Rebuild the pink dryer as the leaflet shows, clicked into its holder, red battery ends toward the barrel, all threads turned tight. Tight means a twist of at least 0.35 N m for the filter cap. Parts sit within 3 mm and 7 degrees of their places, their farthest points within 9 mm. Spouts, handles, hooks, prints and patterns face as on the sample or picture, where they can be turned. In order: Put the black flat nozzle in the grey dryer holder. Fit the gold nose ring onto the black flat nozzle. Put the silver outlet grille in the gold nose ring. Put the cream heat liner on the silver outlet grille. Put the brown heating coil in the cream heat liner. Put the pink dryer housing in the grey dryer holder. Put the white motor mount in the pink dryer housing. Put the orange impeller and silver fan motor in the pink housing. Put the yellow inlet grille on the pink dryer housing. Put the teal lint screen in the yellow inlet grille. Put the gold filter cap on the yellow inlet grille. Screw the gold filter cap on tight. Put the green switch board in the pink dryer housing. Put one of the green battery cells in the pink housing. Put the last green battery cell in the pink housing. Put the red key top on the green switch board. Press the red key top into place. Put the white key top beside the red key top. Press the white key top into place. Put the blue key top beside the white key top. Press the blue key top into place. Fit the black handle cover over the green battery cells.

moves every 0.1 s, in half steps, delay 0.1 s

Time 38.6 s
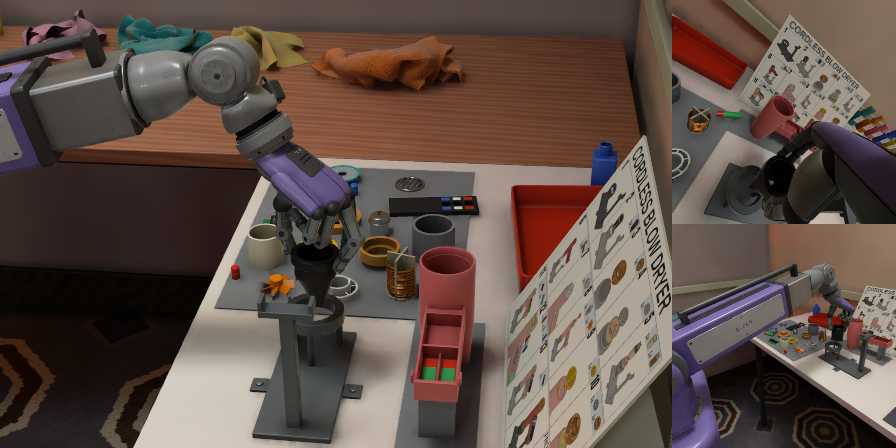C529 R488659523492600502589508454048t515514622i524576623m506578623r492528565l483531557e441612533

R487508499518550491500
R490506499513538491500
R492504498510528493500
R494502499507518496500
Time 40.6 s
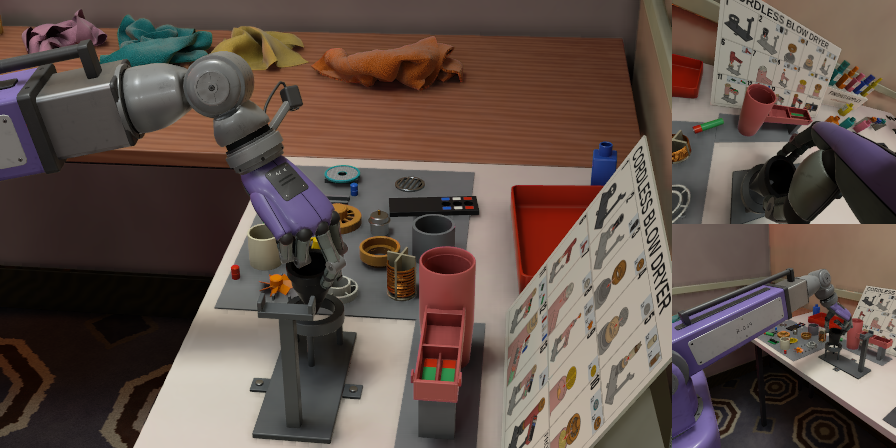C529 R487664524503599517569511428049t514514622i524576623m507578623r492529564l483531557e439616534

R497508495t503525494
R497506492
R498506494
R498508497
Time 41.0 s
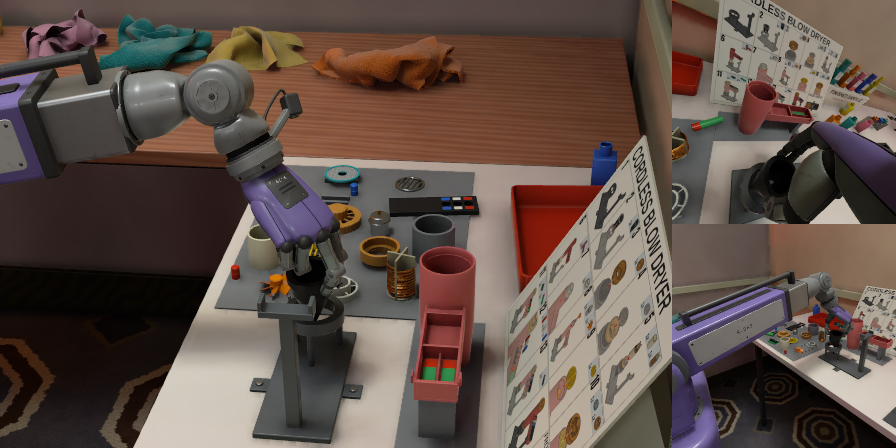C529 R487666523502599517569511428049t515514622i524577623m507578623r492529564l483531557e439618534

hold
hold
hold
R501504504494500502500
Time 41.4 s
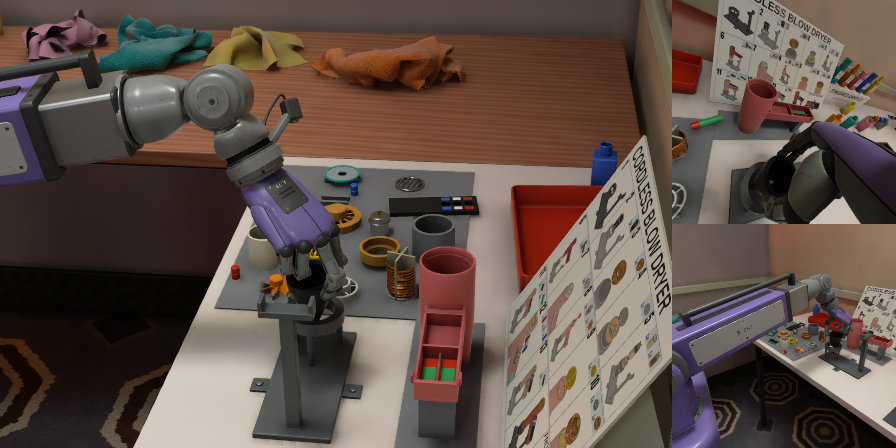C529 R487667523503599517569511428049t515514622i524577623m507578623r492529564l483531557e439619534

R501510509488500503500
R500514512482500502500
R499518510482500502500
R498524508
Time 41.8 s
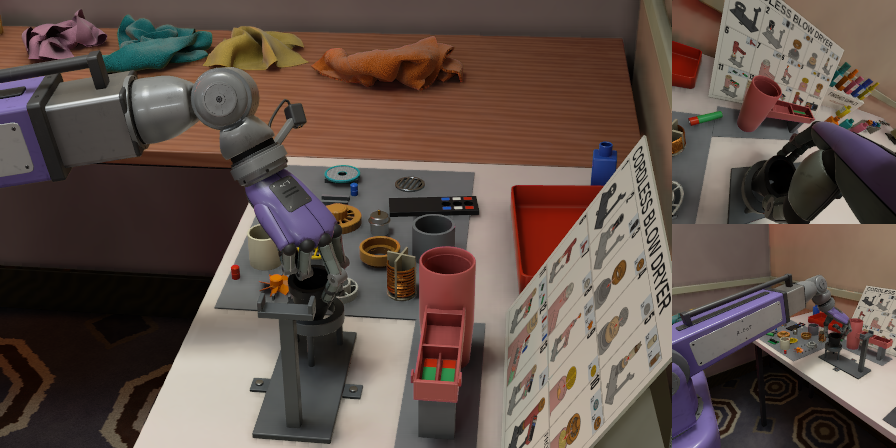C529 R487669525501600508569505428049t515514622i524577623m507578623r492529564l483531557e440621538

R499528503496500501500
R497528499
R497524499t503525494
R499514498
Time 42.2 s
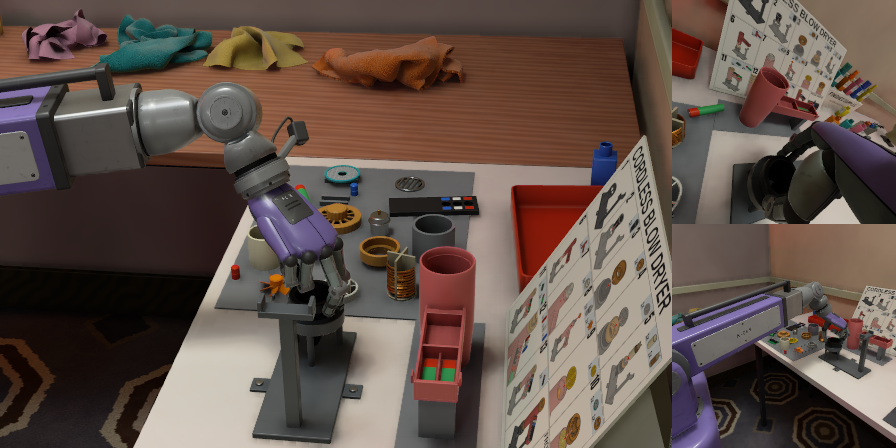C529 R487675525500600505569503427049t515514622i524577623m507578623r492529564l483531557e440627540

R499506498
hold
hold
R499498498
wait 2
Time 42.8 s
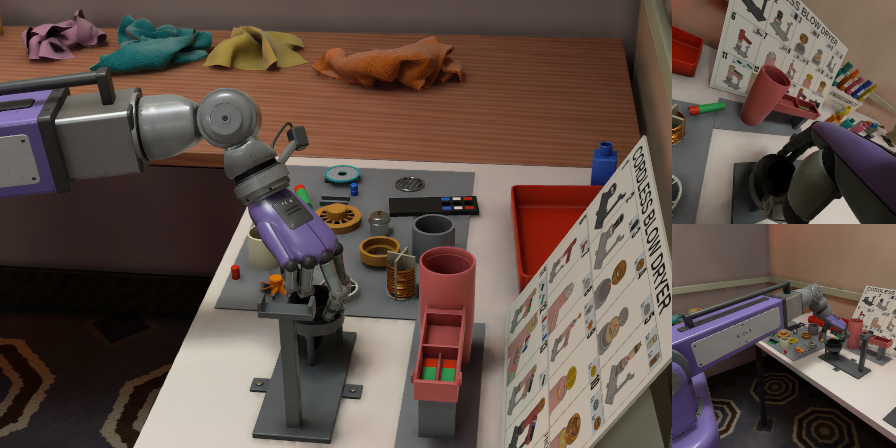C529 R487676525501600504569503427049t516514622i524576623m507578623r492529564l483531557e440627541

hold
Rt501516497i498491499m500492498
Rt500503500i500498500m500499500r500500499l501500500
Rt500499500i500501500m500501500r500500501l500500501
Rr499500500l499500500
Rt500499500i500501500m500501500r500500499l499500500
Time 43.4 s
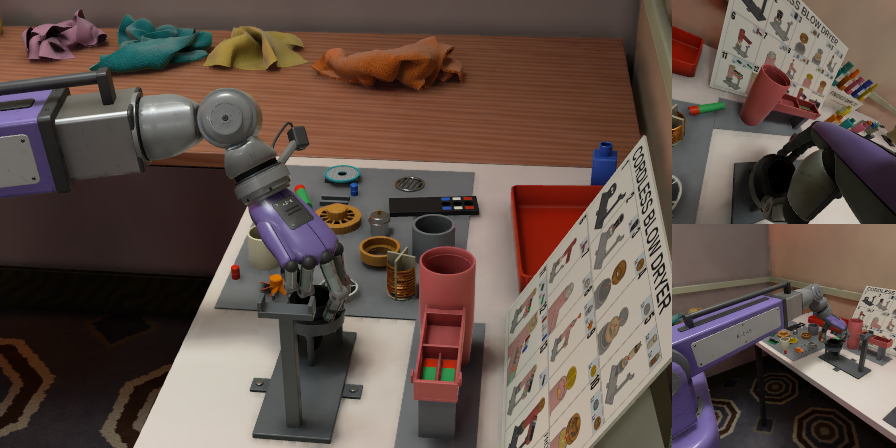C529 R487676525500600505569503427052t516512623i524578623m507579623r492529565l483531557e440627540

Ri500501500m500501500r500500499l501500500
Rt500496500i500504500m500504500l501500500
Rt500494499i500508500m500507500r500501506l500501504
Rt500497499i500507500m500506500r499501507l500500508
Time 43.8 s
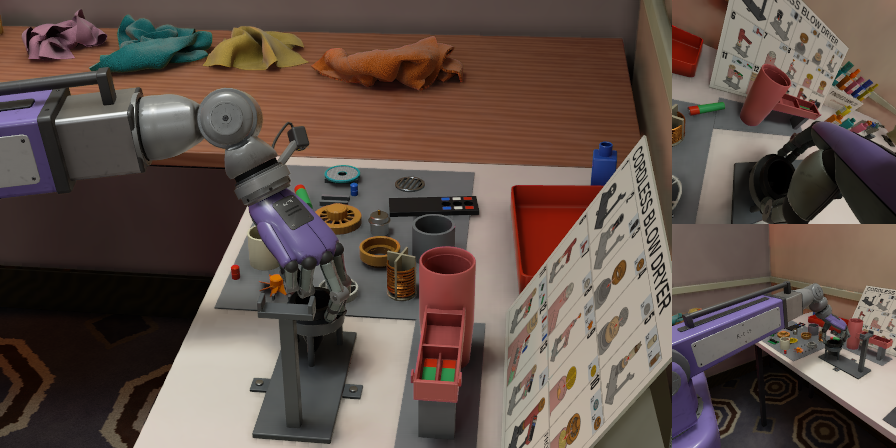C529 R487676525500600505569503427060t516508623i524582623m507583623r492529565l483531557e440627540

Rt499500500i500504500m500503500r499501505l500501510
Rt499503500r499501504l500500506
R497500499r500501503
R497502499r500501503l500501502
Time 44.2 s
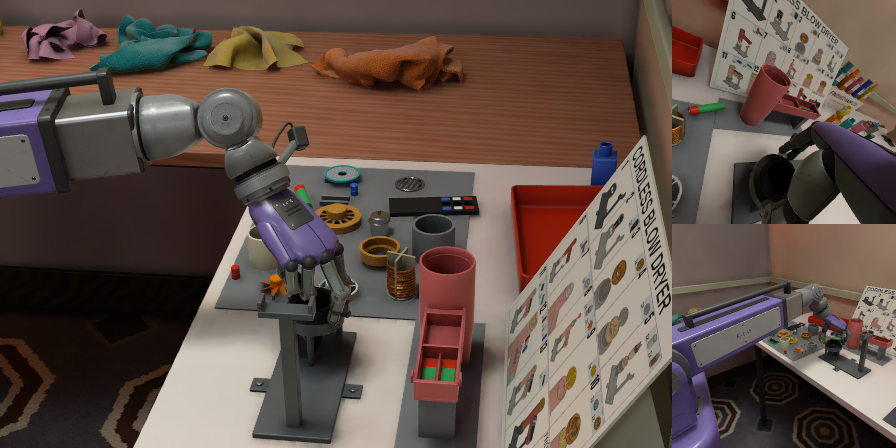C529 R487676525500600505569503427063t515508622i524586623m507586623r492530573l482531565e440627540

Rr500501503l500501502
R497494499498500501500r500501503l500501502
R496480501493500500500l500501502
R493472500490500499500r500500502l500500504
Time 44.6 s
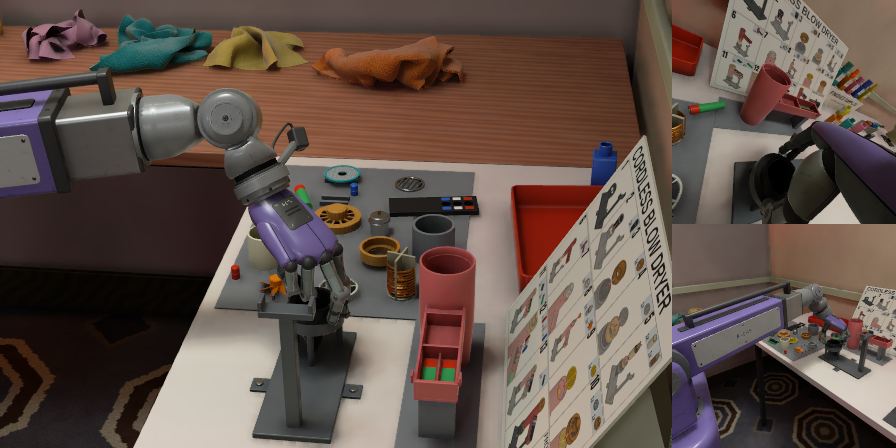C529 R487676525500600504569503427062t515509622i524586623m507586623r492531577l482532567e440627541

R493480500493500500500
Rl500500501
R499498498l500500501
hold
Rt500501500i500501500m500499500
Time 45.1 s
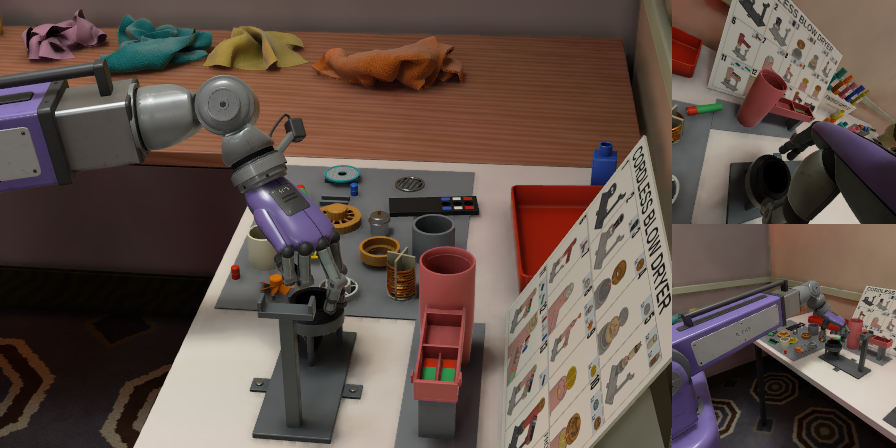C529 R486673526500600500569500427062t515509622i524586623m507586623r492531578l482532570e439625543

Rt500504500i500497500m500495500
Rt500508500i500494500m500492500
Rt500510500i500490500m500490500
Rt500509500i500491500m500494500
Rt500503500i500497500
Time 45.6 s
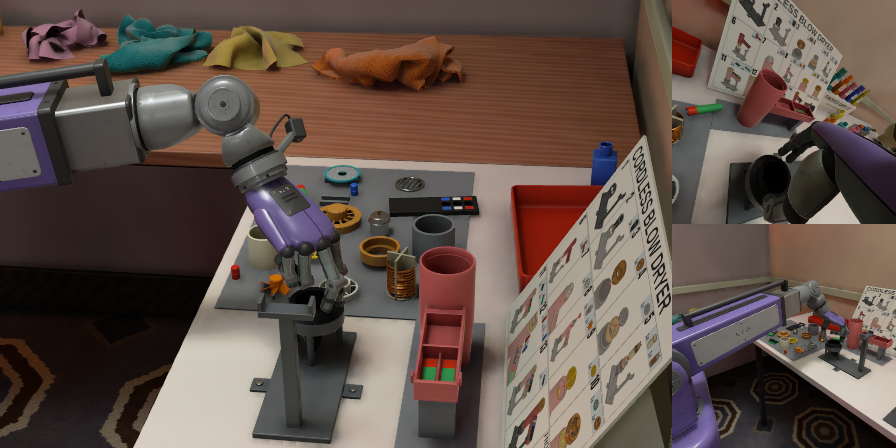C529 R486673526500600500569500427049t515516622i524581623m507579623r492531578l482532570e439625543

Rt501504499i499498500m499493499r500500498l501500499
Rt500493500i500498500m500498500r500500499l500500501
Rt500496500l500500501
Rt500499500
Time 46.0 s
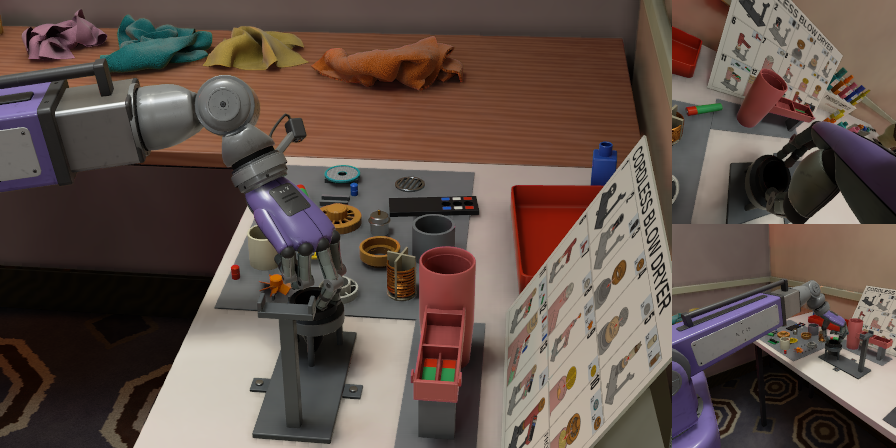C529 R486673526500600500569500427039t515521622i524576623m506572623r492531578l482532570e439625543

Rt500503500
Rt500502500i500499500m500499500
Rt500503500m499500500
hold
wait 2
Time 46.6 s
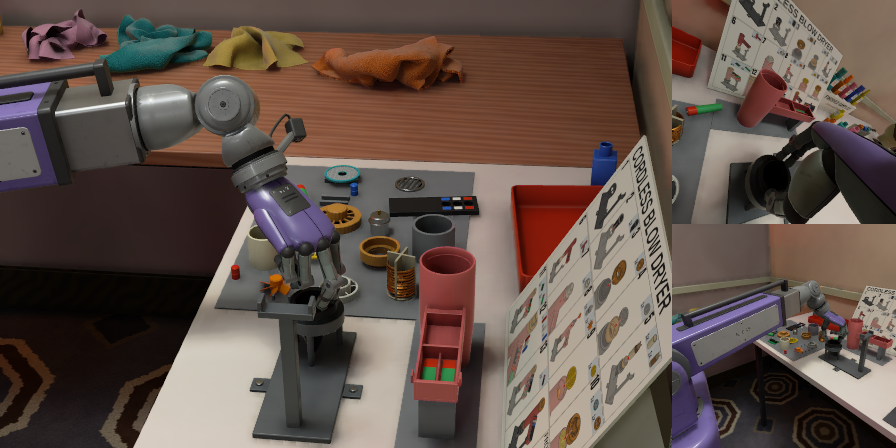C529 R486673526500600500569500427038t515521622i524573623m506574623r492531578l482532571e439625543

Rm501500500
R499502498
R501506497
R501512497
R499516498
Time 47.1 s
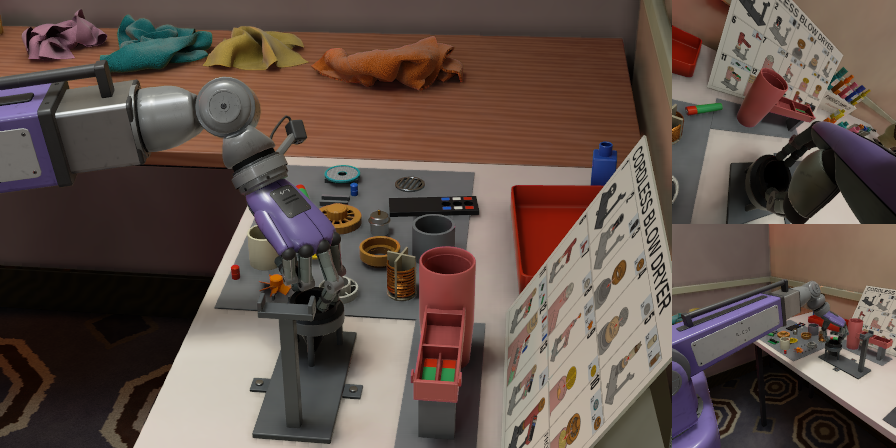C529 R486673525500600500569500427037t515521622i524573623m507573623r492531578l482532571e439626543

R499522498
R499526498m499502501
R499528498
R499528498
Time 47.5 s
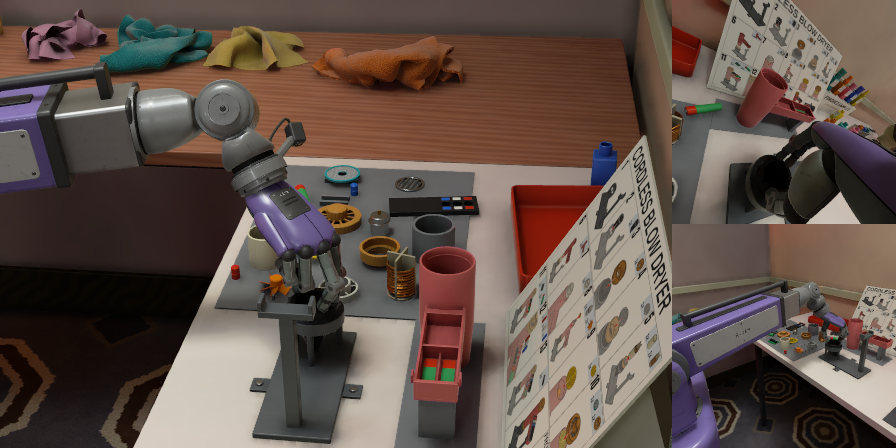C529 R486674525501600499569498428037t515521621i524573623m507573621r492531578l482532571e439627543

R499514498m499502502
R499494498t500501501i499501499
R499490498
Rm500502502
R496494498m501500500
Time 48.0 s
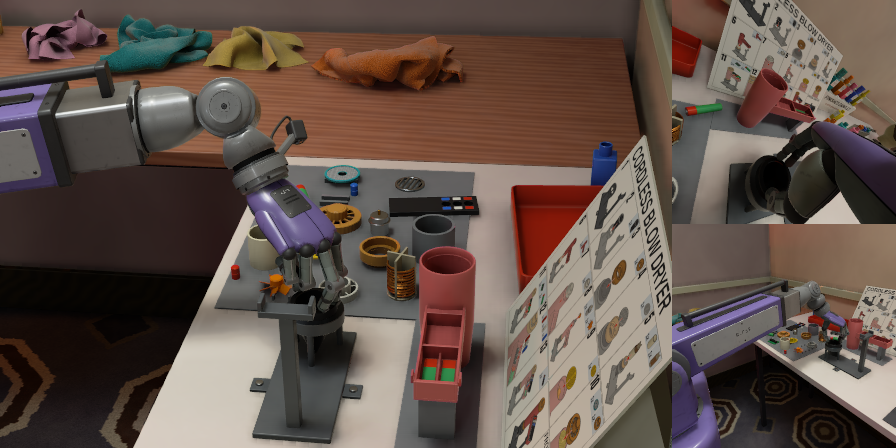C529 R487673525500600500569500427038t515522622i523574622m506575623r492531578l482532571e439625542

Ri501500501
Rm500499499
hold
R500498500t500499500
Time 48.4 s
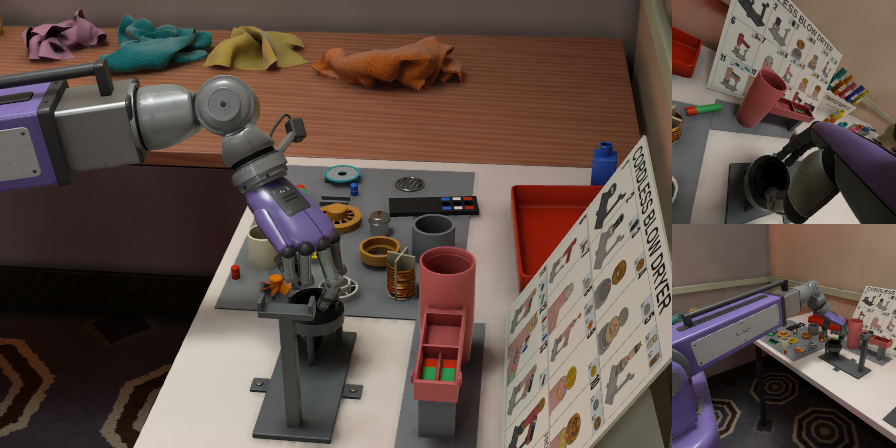C529 R486672525500600500569500427038t515522622i524574623m506574623r492531578l482532571e439625542

R502486503t500495500i500503500m500504500
R503474508t500492500i500507500m500507500
R510464527500498500500t500489500i500510500m500510500
R517464548500496500500t500489500i500511500m500511500
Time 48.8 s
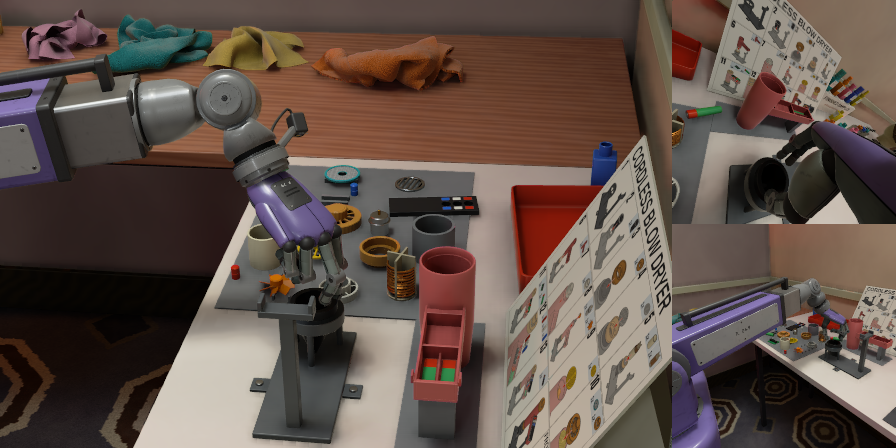C529 R487669527500600500569500427047t515517622i524579623m506579623r492531578l482532571e440622544

R528468572500494500500t500490500i500509499m500509500
R535476587500494500500m500506500
R540486598500492500500
R541494602502492499500
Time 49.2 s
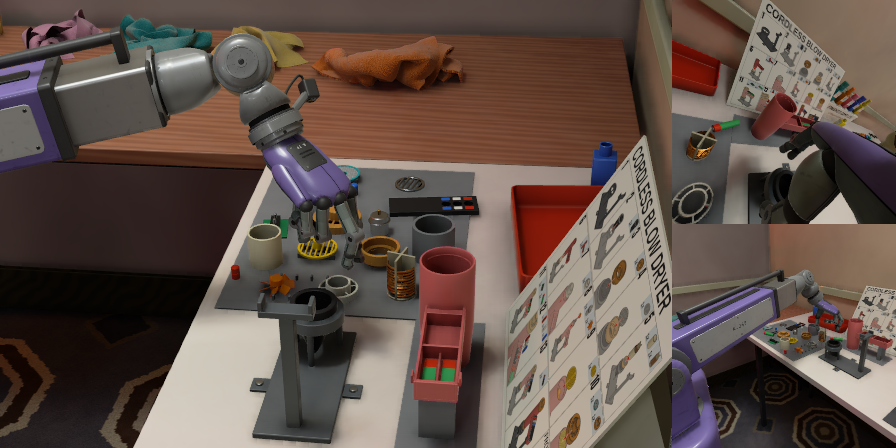C529 R492664539500600499571500430068t515506622i524589623m506589623r492531578l482532571e445618553

R542504604502492499500
R542512604502492499500
R539524599502494499500
R537536593502494499500
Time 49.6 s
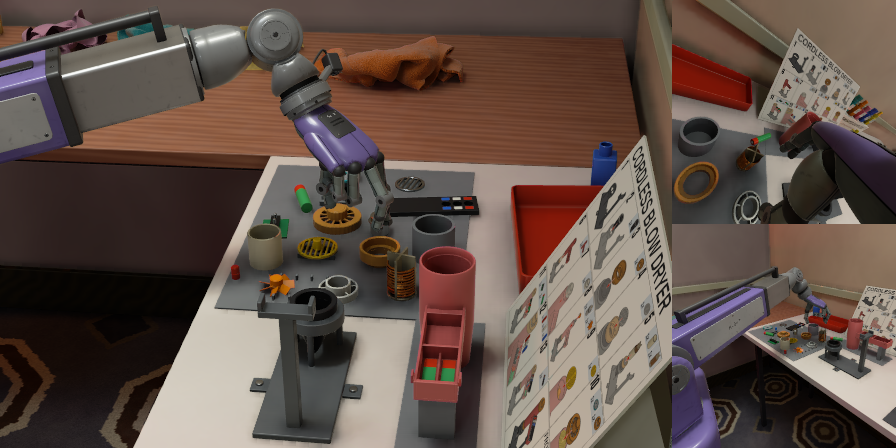C529 R502665562500600499575500434069t515505622i524589623m506590623r492531578l482532571e455619574

R529544574502494499500
R520548552
R511544528
R504536514
